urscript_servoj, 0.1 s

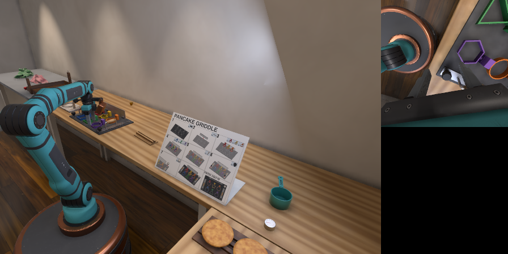R joints -37 -25 123 -1 82 90, 335 200 84, 2 -1 -100, 80 60 1, 63. Base. Camera -375 -1085 695, 74 52 -43, 58 -81 3
servoj([-0.6401, -0.4412, 2.1475, -0.0149, 1.4255, 1.5734])
rq_move(110)
set_base([0.000, 0.000, 0.0000])

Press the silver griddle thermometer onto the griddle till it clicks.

servoj([-0.4850, -0.5263, 2.1943, -0.0426, 1.4660, 1.4114])
set_base([0.000, 0.000, 0.0001])
